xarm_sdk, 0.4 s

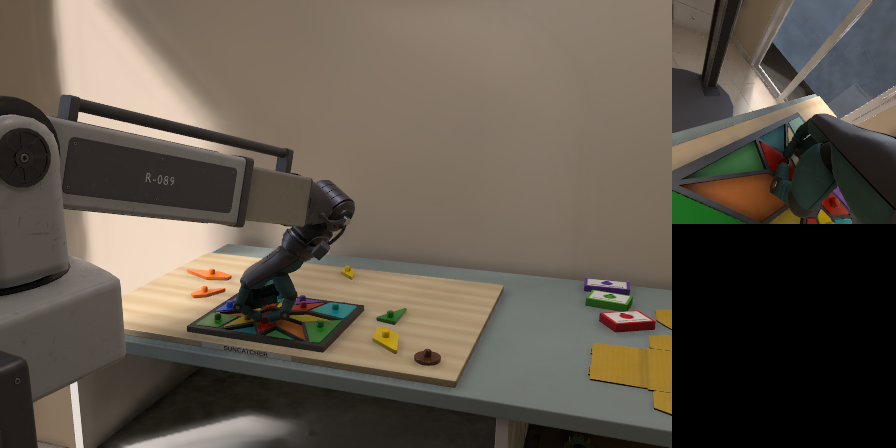R 557 22 21, 0 0 -100, -54 84 0, 0, tips 18 36 104, 19 59 104, 7 33 76, -8 30 69, -17 31 61. Base. Camera -396 -684 489, 83 49 -24, 51 -86 0
arm.set_servo_cartesian([557.2, 22.3, 20.9, -179.8, -0.2, -147.0])
arm.set_gripper_position(0)
arm.move_thumb(17.6, 35.8, 103.5)
arm.move_index(18.8, 59.0, 103.6)
arm.move_middle(6.8, 32.9, 75.9)
arm.move_ring(-7.8, 29.6, 68.5)
arm.move_little(-17.3, 30.6, 61.0)
base.move(0.0, 0.0, 0.0)

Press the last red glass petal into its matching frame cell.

arm.set_servo_cartesian([557.2, 21.9, 25.5, -179.9, -0.2, -147.0])
arm.set_gripper_position(4)
arm.move_thumb(17.6, 38.0, 102.3)
arm.move_index(19.4, 55.0, 102.2)
arm.move_middle(6.8, 32.9, 76.8)
arm.move_ring(-8.9, 29.6, 68.4)
arm.move_little(-16.5, 30.8, 62.0)
